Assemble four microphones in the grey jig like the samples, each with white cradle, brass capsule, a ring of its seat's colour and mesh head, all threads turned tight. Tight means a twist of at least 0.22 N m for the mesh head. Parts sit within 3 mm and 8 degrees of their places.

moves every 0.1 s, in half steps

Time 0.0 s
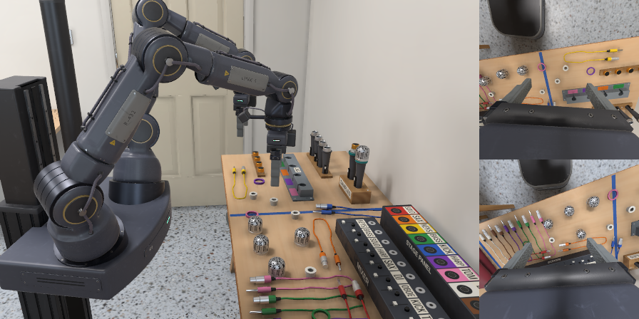C522 R525613500500600500515500599110e461530462 L505613589500600500515500599110e436518572

R499498498 L499498498
B501502503
B502506511
B503512522
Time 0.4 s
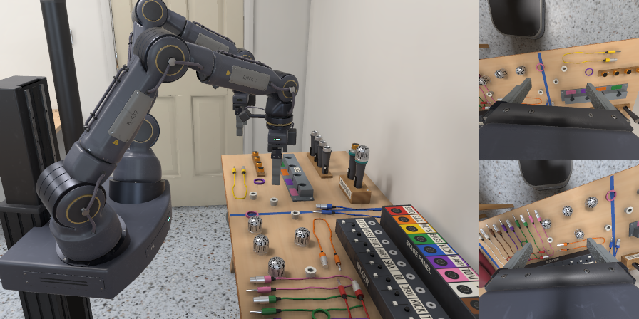C522 R526613503500600500513500599110e462530463 L503612592500600500513500599110e436519574

B505519533
B507526543
L498500501 B508532553
B509536561
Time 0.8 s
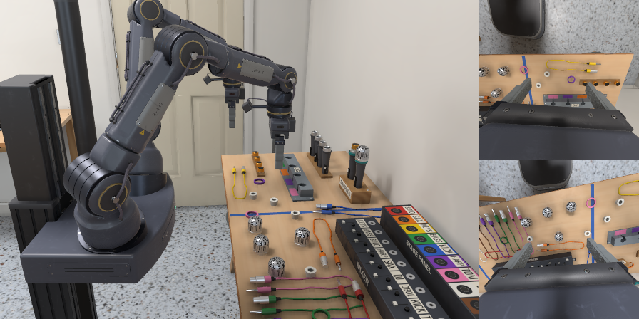C522 R528614530500600500499500600110e469530480 L494613615500600500499500600110e430519587

R496498501 B509539568
B510543574
B510545578
B511548582
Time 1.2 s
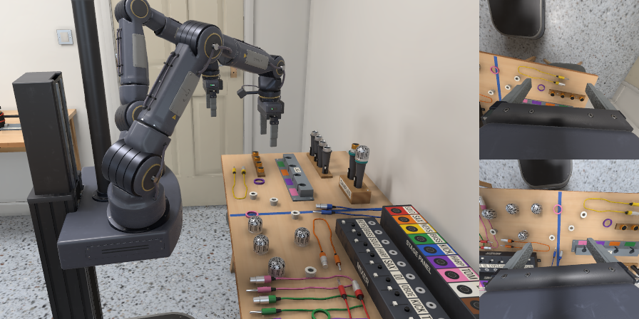C522 R524613574500600500477500597110e477530511 L472613649500600500477500597110e416518607

B511547581
B511548581
B510547580
B510544575
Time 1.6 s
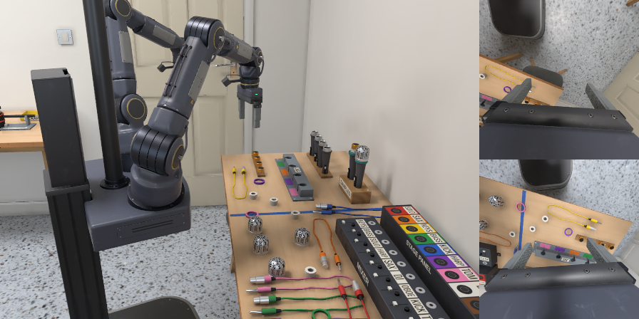C522 R508614618500600500456500590110e477530546 L440613680500600500455500590110e396518625

B510541572
B509537565
B508532555
B507528547
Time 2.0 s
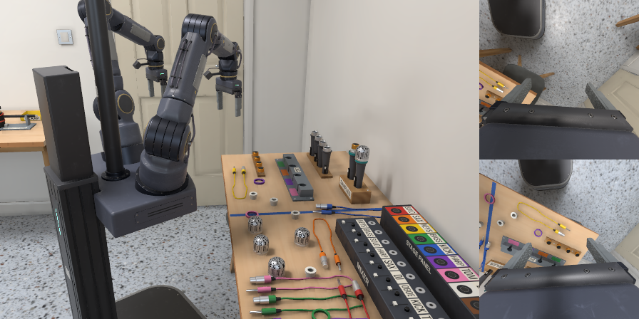C522 R490613649500600500440500580110e472530574 L412613697500600500440500580110e377518636

B506521536
B504515527
B502508515
B502503507
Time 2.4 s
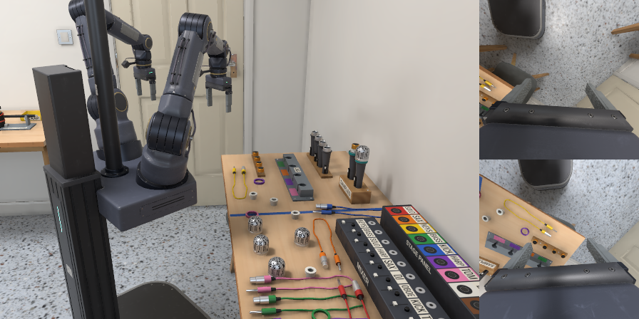C522 R482613660500600500435500576110e468530586 L401613702500600500435500576110e368518640

B506503511
B513506524
B520511539
B526514551
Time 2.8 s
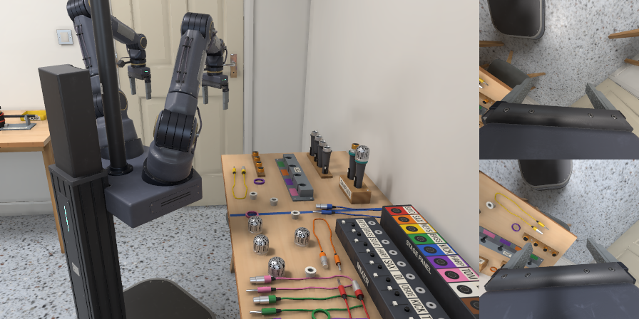C522 R476613672500600500429500570110e469530595 L392613708500600500429500570110e366519643

B531517562
B535519570
B537521574
B538521576
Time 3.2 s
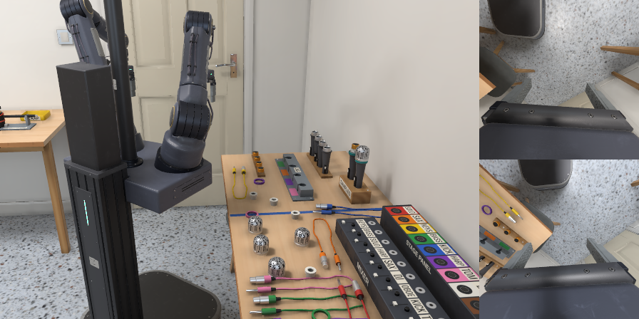C522 R459613700500600500416500555110e467530622 L369613718500600500416500554110e357519648

B539522579
B537521574
B534519567
B530516560
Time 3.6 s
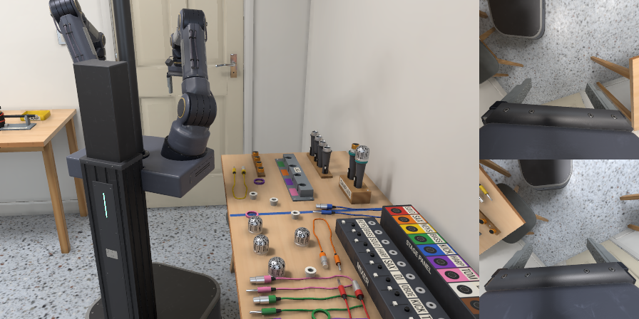C522 R435613724500600500407500536110e459530650 L344613723500600500407500536110e346518652

B525513549
B518510536
B511506521
hold
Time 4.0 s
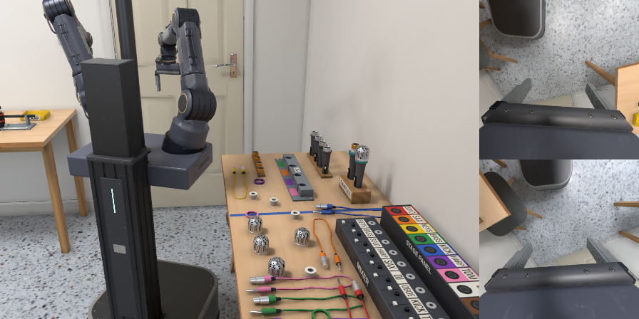C522 R423613733500600500404500527110e453530664 L332613724500600500404500527110e340518653

hold
hold
hold
hold
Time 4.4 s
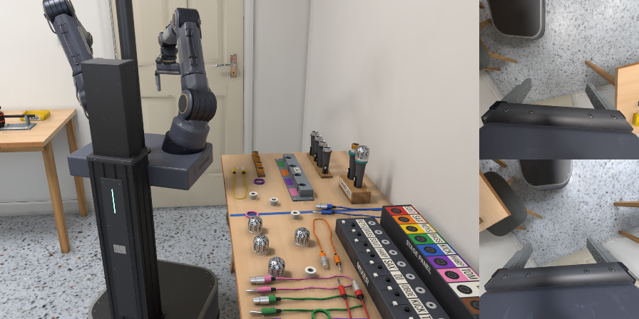C522 R423613733500600500404500527110e453530664 L332613724500600500404500527110e340518654

hold
hold
R518500494500502500460
R537504490500504500460
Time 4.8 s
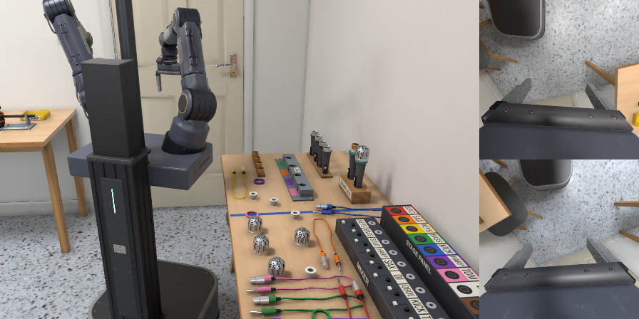C522 R425614732500600500404500528110e453530664 L332613724500600500404500527110e340519654

R566510483500508500460
R590514478500510500460
R605514474500512500460
R609516473500514500472
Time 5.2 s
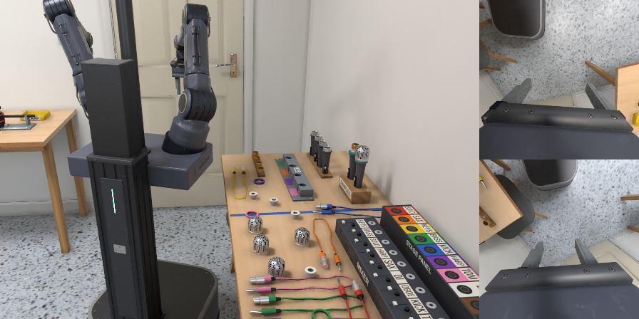C522 R444617728500600500406500535056e462526660 L332613724500600500404500527110e340519654

R609516473500514500500
R607516474500514500500
R609516475500514500500
R609516473500512500500
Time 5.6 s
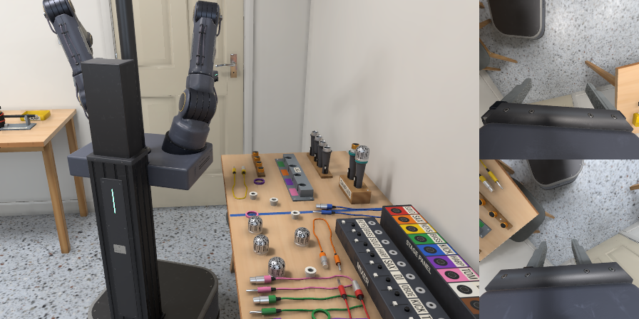C522 R467620724500600500411500545049e472524656 L332613724500600500404500527110e340519654

R609516473500512500500
R611516473500514500500
R607516474500514498500
R607516472500514498500
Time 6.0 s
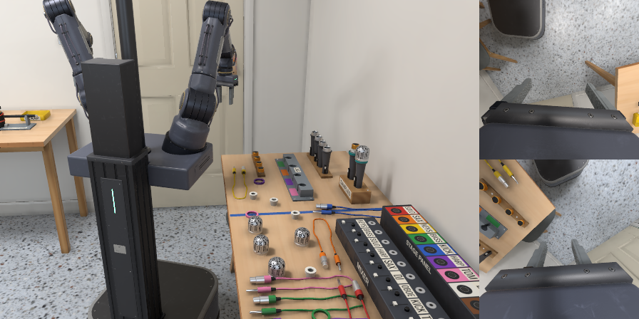C522 R489624718500600500415500553049e481524653 L332613724500600500404500527110e340519654

R609516473500514500500
R609516473500514500500
R607516474500512500500
R609516475500512500500
